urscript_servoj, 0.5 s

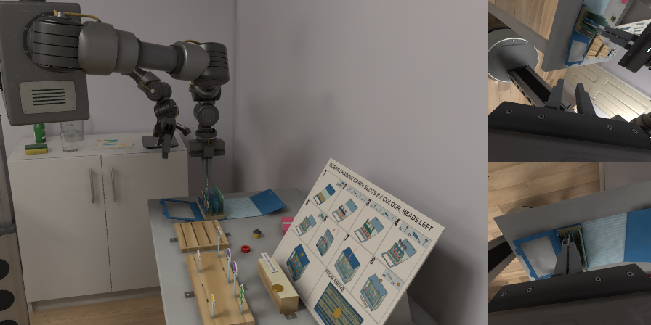R joints 83 -5 -113 70 -66 1 90, 517 4 99, 0 0 -100, 98 -22 0, 2. L joints 77 45 -116 90 -29 42 -44, 444 191 140, -30 -77 -56, 4 -60 80, 24. Torso joints 875. Base. Camera -68 -1323 602, 46 84 -30, 88 -48 1
servoj([1.4402, -0.0934, -1.9796, 1.2292, -1.1542, 0.0094, 1.5732]) # right
rq_move(251) # right
servoj([1.3476, 0.7841, -2.0286, 1.5683, -0.5046, 0.7300, -0.7696]) # left
rq_move(199) # left
set_torso([0.875])
set_base([0.000, 0.000, 0.0000])

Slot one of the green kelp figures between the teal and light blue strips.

servoj([1.4318, -0.0913, -1.9830, 1.2268, -1.1489, 0.0035, 1.5692]) # right
rq_move(255) # right
set_base([0.000, 0.000, -0.0001])
